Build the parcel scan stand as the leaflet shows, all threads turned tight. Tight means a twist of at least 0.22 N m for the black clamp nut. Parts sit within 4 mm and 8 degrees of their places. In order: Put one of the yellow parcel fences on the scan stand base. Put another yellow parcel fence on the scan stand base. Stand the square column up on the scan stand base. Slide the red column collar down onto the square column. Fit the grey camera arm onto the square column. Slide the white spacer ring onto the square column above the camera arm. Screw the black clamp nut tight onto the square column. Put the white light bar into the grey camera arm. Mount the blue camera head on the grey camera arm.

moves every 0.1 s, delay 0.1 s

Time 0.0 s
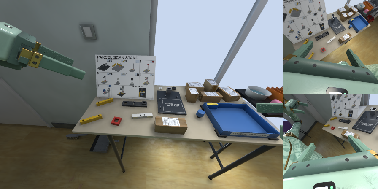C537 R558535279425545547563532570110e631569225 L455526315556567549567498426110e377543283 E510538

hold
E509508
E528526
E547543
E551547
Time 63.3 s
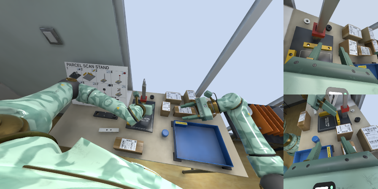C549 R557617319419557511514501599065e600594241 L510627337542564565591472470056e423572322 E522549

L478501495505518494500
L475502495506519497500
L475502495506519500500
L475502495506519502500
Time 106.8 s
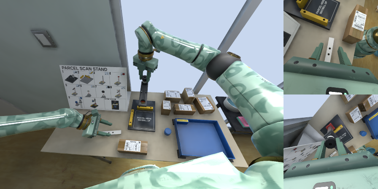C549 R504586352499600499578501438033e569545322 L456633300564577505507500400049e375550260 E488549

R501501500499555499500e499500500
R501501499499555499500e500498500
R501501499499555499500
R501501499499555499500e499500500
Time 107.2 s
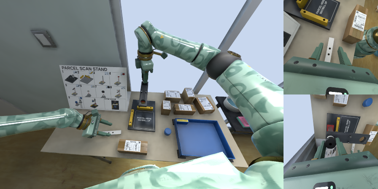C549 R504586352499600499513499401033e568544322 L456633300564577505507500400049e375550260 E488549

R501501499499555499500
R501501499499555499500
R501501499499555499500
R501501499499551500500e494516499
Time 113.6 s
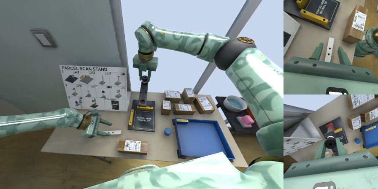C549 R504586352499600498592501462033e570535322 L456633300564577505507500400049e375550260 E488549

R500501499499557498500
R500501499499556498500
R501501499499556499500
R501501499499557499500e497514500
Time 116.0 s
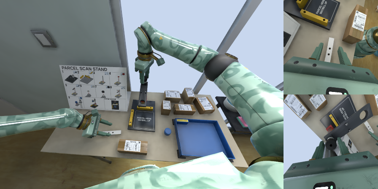C549 R504587352500600498451499413043e568545322 L456633300564577505507500400049e375550260 E488549

R500499499500444500500
R500499499500444500500
R501500499500445501500
R501500499500444501500
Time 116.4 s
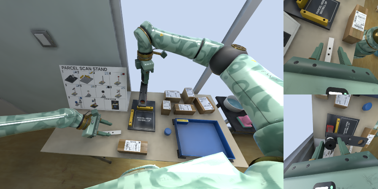C549 R504586352500600498539498408043e569539322 L456633300564577505507500400049e375549260 E488549

R501499500500443501500
R501499500500444500500
R501499500500444500500
R501499499500444501500
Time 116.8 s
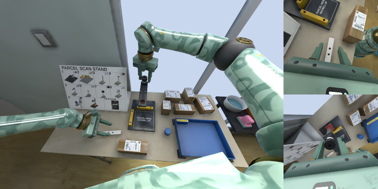C549 R504586352500600498589499455043e570534322 L456633300564577505507500400049e375549260 E488549

R501499499500444501500
R501499500500443501500
R500500500500444500500e500494499
R500500500500444500500
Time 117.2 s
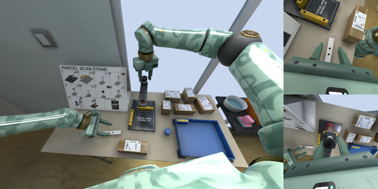C549 R505586351500600498590501543043e570530321 L456633300564577505507500400049e375549260 E488549

R500499500500444501500
R501499500500444501500
R501499500500444501500
R501499501500444500500
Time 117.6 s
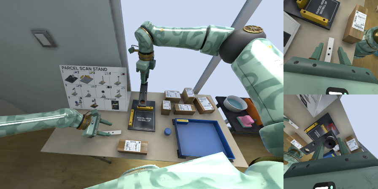C549 R505586352500600498532502595043e570527321 L456633300564577505507500400049e375550260 E488549

R500500501500444500500
R500499500500444501500
R500500500500444501500
R500499500500444500500
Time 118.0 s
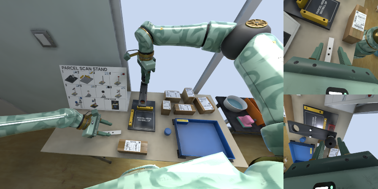C549 R505587352500600498453501588043e569524321 L456633300564577505507500400049e375550260 E488549

R499499500500444500500
R499499499500449500500
R500500499500468500500
R500500500500488500460
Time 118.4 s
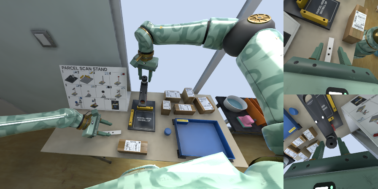C549 R505586352500600498404500530043e569522320 L456633300564577505507500400049e375550260 E488549

R500500500500499500460
R500499499500506500461
R501500499500525500500
R501500499500544500500e504509501
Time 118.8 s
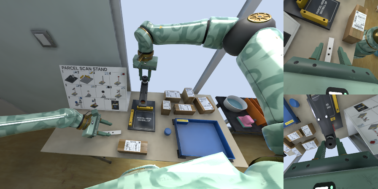C549 R504587352500600498402500520032e568522320 L456633300564577505507500400049e375550260 E488549

R501500499500554500500
R501500499500557499500
R501500499500556499500
R501500499500556499500
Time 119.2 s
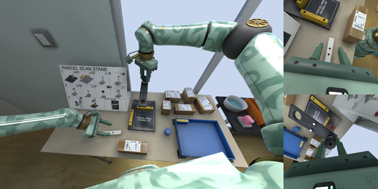C549 R505586352499600498440501580032e569525321 L456633300564577505507500400049e375549259 E488549

R501500499500556499500
R501500498500556499500
R500500498500556499500
R500500499499557499500
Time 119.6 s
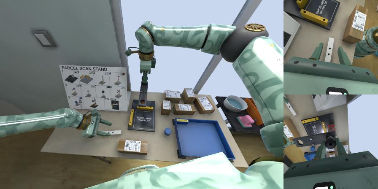C549 R505586352499600499516501599032e570527321 L456633300564577505507500400049e375549260 E488549

R500500499499557499500
R500500499500557499500
R500500498500557499500
R500500499500556499500
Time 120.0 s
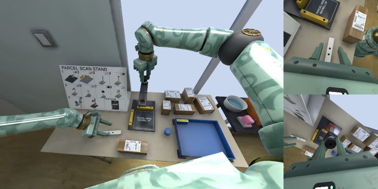C549 R505586352499600498577502564032e570530321 L456633300564577505507500400049e375549260 E488549

R500500499500556499500
R500500499500556499500e498511501
R501500499499556498500
R501500500499556498500
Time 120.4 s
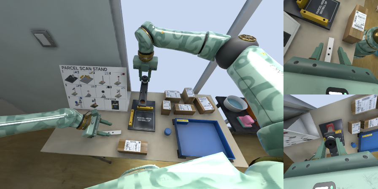C549 R504586351499600499598501479032e570534322 L456633300564577505507500400049e375549260 E488549

R501500500499557498500
R501500499499556498500
R501500499499556498500
R500500499499557498500
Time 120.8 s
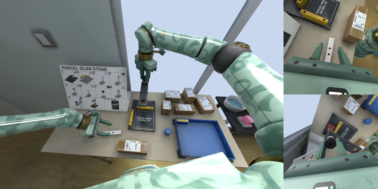C549 R504586352499600499553500415032e570538322 L456633300564577505507500400049e375549260 E488549

R500500499499556498500
R501500499499556499500e495514500
R501500499499556499500
R501500499499555499500
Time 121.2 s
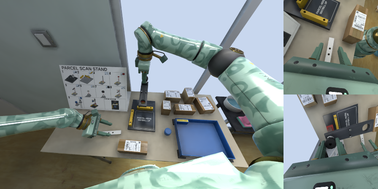C549 R504586352500600499485499401032e569543322 L456633300564577505507500400049e375549260 E488549

R501500499499553499500
R501500499500549499500e495516498
R501500499500533500500
R500500499500515500500
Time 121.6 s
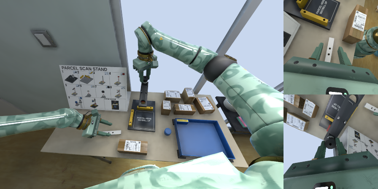C549 R504587352500600498415499447032e567548321 L456633300564577505507500400049e375550259 E488549

hold
hold
R500500499500499500511
hold
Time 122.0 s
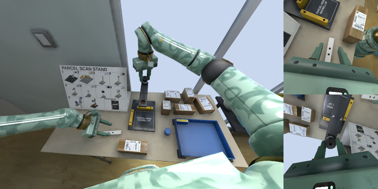C549 R504587352500600498409499459032e566550321 L456633300564577505507500400049e375550260 E488549

hold
hold
R500500500500492500500
R500500499500471500500e500496501
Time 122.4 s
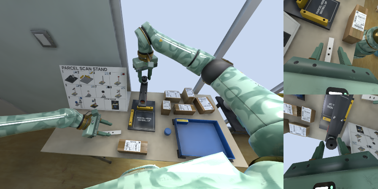C549 R504587352500600498409499458043e566550321 L456633300564577505507500400049e375550260 E488549

R500499499500453500500
R500499499500445501500e505484502
R500499499500443501500
R500499499500444501500
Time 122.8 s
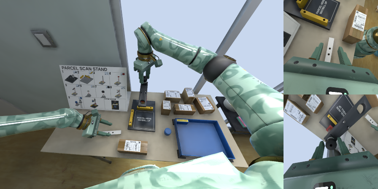C549 R504587352500600498446498416043e567546322 L456633300564577505507500400049e375549260 E488549

R500499499500444501500
R500499499500445501500
R501499499500444500500
R501500499500443500500
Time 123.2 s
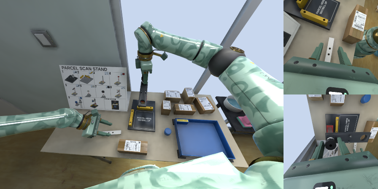C549 R504587352500600498523498403043e569540322 L456633300564577505507500400049e375549260 E488549

R501499499500444501500
R501499500500444501500
R501499500500444501500
R500499500500444501500
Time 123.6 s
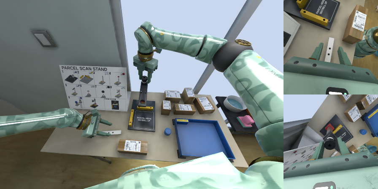C549 R504587351500600498587499450043e570535322 L456633300564577505507500400049e375549260 E488549

R501500499500444501500
R501499499501444500500
R501499500501444500500
R500499500500444501500
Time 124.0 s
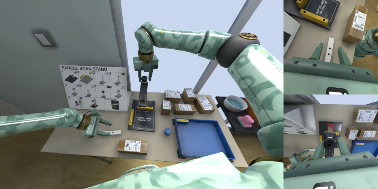C549 R505587351500600498596500528043e570531322 L456633300564577505507500400049e375549260 E488549

R500500500499444501500
R501499500500444500500
R501499500500444500500
R500499500500444501500e499497500
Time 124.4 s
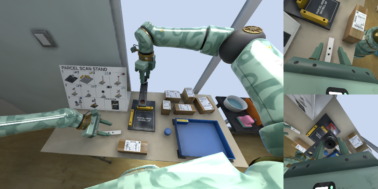C549 R505587351500600498546501589043e570527321 L456633300564577505507500400049e375549259 E488549

R500500501500444501500
R501500501500444501500
R500499500500444500500
R500499500500444500500
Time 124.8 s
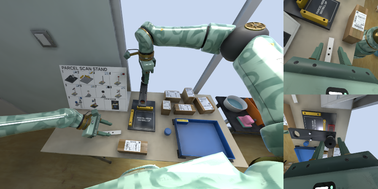C549 R505587352500600498468501595043e570526321 L456633300564577505507500400049e375550260 E488549

R500499500500445500500
R500499500500444500500
R499499499500451501500
R500500499500473500500
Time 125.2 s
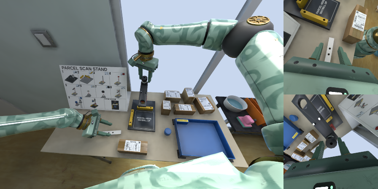C549 R505587352500600498409501542043e569523321 L456633300564577505507500400049e375550260 E488549

R500500500500492500460
R500499500500499500460
R500500499500509500463
R500500499500529500500
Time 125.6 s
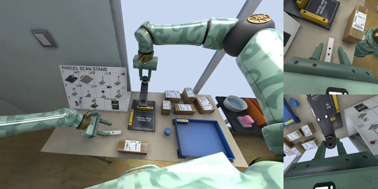C549 R505587352500600498402500520032e569522321 L456633300564577505507500400049e375550260 E488549

R501500499500547500500
R501500499500555500500
R501500499500557499500
R501500499500556499500
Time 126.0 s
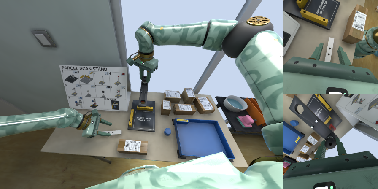C549 R505587352499600498428501569032e569523321 L456633300564577505507500400049e375549260 E488549

R501500499500556499500e501508501
R501500499500556499500
R500500499500557499500
R500500499500556499500
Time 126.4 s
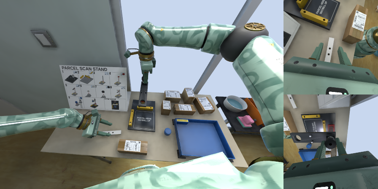C549 R505587352500600498500502600032e570527321 L456633300564577505507500400049e375550260 E488549

R500500499500557499500
R500500499501557499500
R500500499501557499500
R500500499500556499500
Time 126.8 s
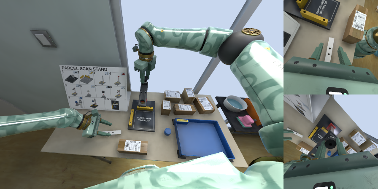C549 R505587352499600498565502576032e570529321 L456633300564577505507500400049e375550260 E488549

R500500499500556499500e499511501
R501500499500557498500
R501500499500556498500
R500500499499556498500
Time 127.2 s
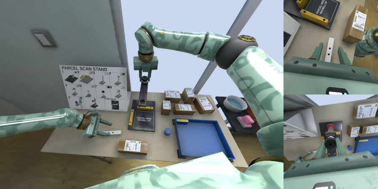C549 R504587352499600499600501495032e570534322 L456633300564577505507500400049e375550260 E488549

R500500499499556499500
R500500499499556499500
R501500499499556499500
R501500499499556498500
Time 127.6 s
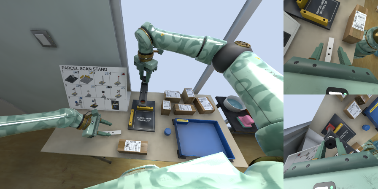C549 R504587352499600499566500424032e570538322 L456633300564577505507500400049e375550260 E488549

R501500499499557499500
R500500499499557499500e495514500
R501500500499556499500
R501500500499556499500
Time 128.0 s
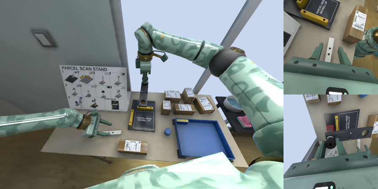C549 R504587352500600499490499400032e569542322 L456633300564577505507500400049e375550260 E488549

R501500500499555500500
R501500499500552500500
R501500499500547499500e494517498
R500500499500530499500
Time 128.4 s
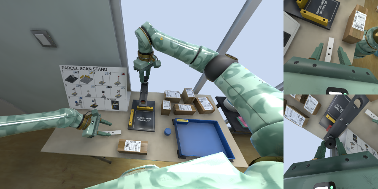C549 R504587352499600498423498436032e568547321 L456633300564577505507500400049e375550260 E488549

hold
hold
hold
R500500499500500499511
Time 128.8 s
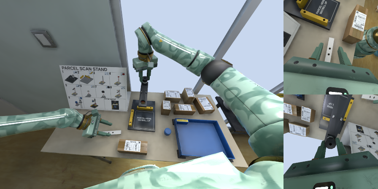C549 R504587352499600498409499459032e566551321 L456633300564577505507500400049e375550260 E488549

hold
hold
hold
R501500499500487500500
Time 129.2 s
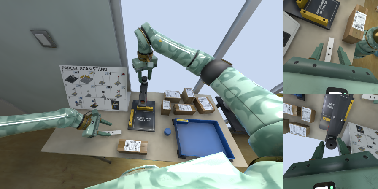C549 R504587352500600498409499459043e566551321 L456633300564577505507500400049e375550260 E488549

R500500499500466501500
R500499500500451501500
R500499500500445501500
R500499499500444500500
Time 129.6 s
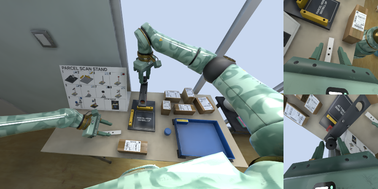C549 R504587352500600498440498420043e567548321 L456633300564577505507500400049e375550260 E488549

R500499499500444500500
R500499499500443501500
R501499499500444501500
R501500499500444501500
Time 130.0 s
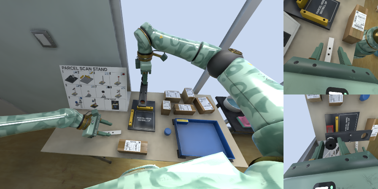C549 R504587352500600498518498402043e568542322 L456633300564577505507500400049e375550260 E488549

R501499499500444501500
R501499499500444500500
R501499499500444500500
R500499500500444501500
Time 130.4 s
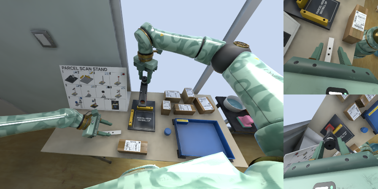C549 R504587351500600498583499445043e570537322 L456633300564577505507500400049e375550260 E488549

R501500500500444501500
R501499500500444501500
R501499499500444501500
R500499499500444501500
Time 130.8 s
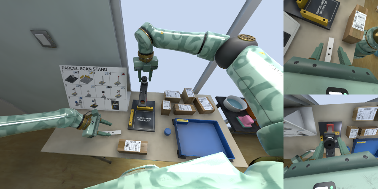C549 R505587352500600498599500512043e570533322 L456633300564577505507500400049e375550260 E488549

R501500500500444500500
R501499500500444500500
R500499500500444501500
R500499500500444501500
